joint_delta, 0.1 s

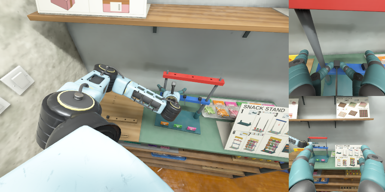R joints 53 137 -88 127 28 59 142, 331 -379 473, 74 67 -5, 67 -74 0, 112, tips 19 -66 131, 19 66 131, -19 66 131, -19 -66 131. L joints 53 53 -88 114 -7 -94 -160, 528 299 244, 75 53 -40, 59 -81 2, 112, tips 18 75 127, 19 -75 127, -19 -14 132, -19 13 132. Torso joints 874. Base. Head 48 50. Camera 103 56 750, 43 48 -77, 74 -67 0

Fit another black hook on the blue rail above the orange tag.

Rt500500499i500500499r500500500 L491493494485490507511500t500500500i500500500m500515494r500486494 B500500500
